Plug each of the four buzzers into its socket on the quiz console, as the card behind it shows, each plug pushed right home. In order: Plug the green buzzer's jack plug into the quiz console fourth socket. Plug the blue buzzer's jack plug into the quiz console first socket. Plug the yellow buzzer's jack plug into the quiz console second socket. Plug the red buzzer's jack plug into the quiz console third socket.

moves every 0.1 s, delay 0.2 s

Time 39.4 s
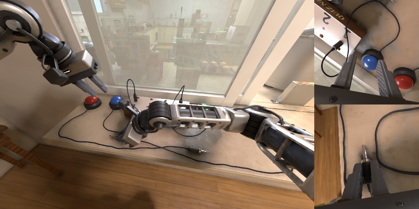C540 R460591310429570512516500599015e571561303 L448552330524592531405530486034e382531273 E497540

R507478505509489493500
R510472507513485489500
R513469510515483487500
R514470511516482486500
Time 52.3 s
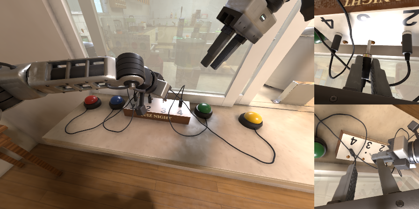C540 R532526323460591509416468457034e607512284 L505564343540571558418500557014e412529298 E497540

hold
hold
L503504502501500501500
L506509504
L505512503500500501500
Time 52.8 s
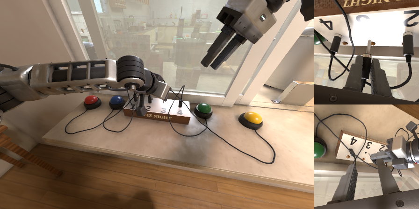C540 R532526323460591509416468457034e607511284 L506565343540570559418499558014e412529298 E497540

L501512501
L500514500
L500516500
L500517500
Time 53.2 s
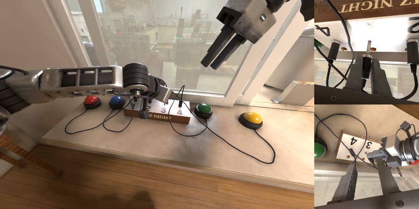C540 R532526323460591509416468457034e607511284 L507570344540571559418498558014e414532299 E497540

L499520500
L499519500
L499521500
L499520500
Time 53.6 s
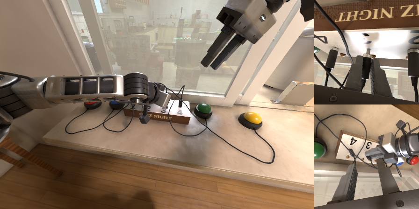C540 R532526323460591510416468457034e607512284 L507573344541568561418498558014e413535299 E497540

L499511500
L499503500
L499497500
L500496500
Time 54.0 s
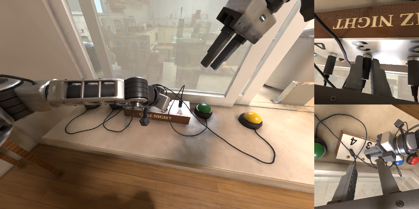C540 R532526323460591509416468457034e607512284 L507576344541569559418499558014e413536299 E497540

L500496500
hold
hold
L500504500
L500510500
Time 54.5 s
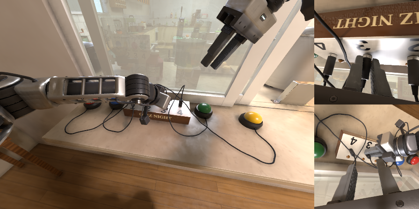C541 R532526323460591509416468457034e607511284 L507576344540571558418499558014e414535299 E497540

L499511500
hold
L499506500
L500501500
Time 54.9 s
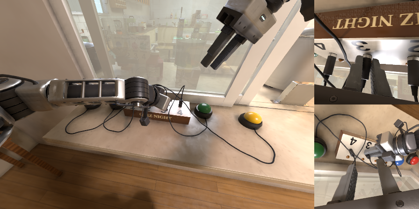C540 R532526323460591510416468457034e607512284 L507576344541569560418498558014e413536299 E497540

L500500500
hold
hold
L500500499500500500520
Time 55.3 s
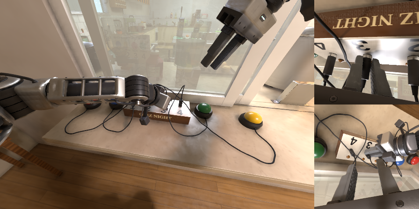C540 R532526323460591509416468457034e607511284 L507576344540570559418498558014e414535299 E497540

hold
hold
hold
L498497499
L496491496
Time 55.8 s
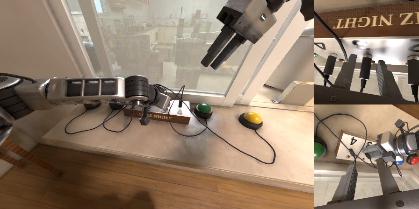C540 R532526323460591509416468457034e607511284 L507576344540570559418498558034e414535299 E497540

L491481491500500501505
L485471486
L477463482500500500506
L470461481
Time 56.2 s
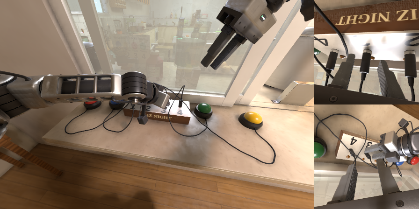C540 R532526323460591509416468457034e607511284 L504570341540571559418498558039e410530297 E497540

L463464481500500500505
L457469483
L451476486499500500505
L447483489
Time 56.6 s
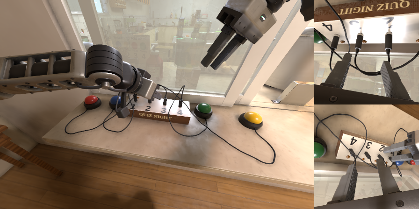C540 R532526323460591509416468457034e607512284 L491554333540570559418498558050e395523287 E497540

L447488492499500500504e461500454
L449492494
L458496495
L471499497
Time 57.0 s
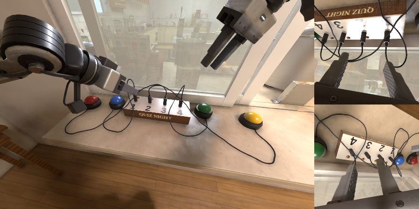C540 R532526323460591509416468457034e607512284 L469547329540570559418499558059e379523268 E497540

L483499499
hold
hold
hold
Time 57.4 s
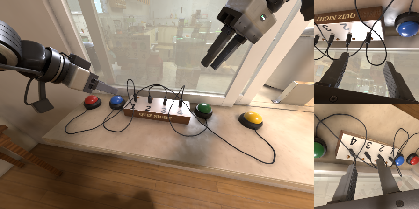C540 R532526323460591509416468457034e607512284 L458546327540570558418499558059e375525260 E497540

hold
hold
hold
hold
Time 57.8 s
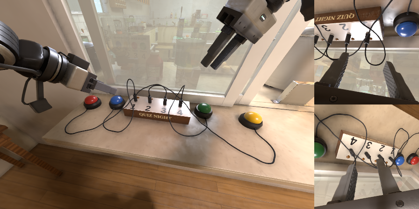C540 R532526323460591509416468457034e607511284 L458546327540571558418499558059e375525260 E497540

hold
hold
hold
hold
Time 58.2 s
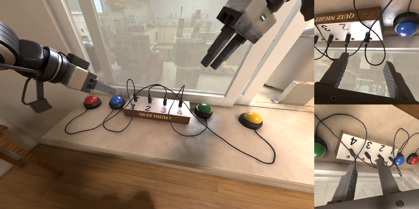C540 R532526323460591509416468457034e607511284 L458546327540571558418499558059e375525260 E497540

done
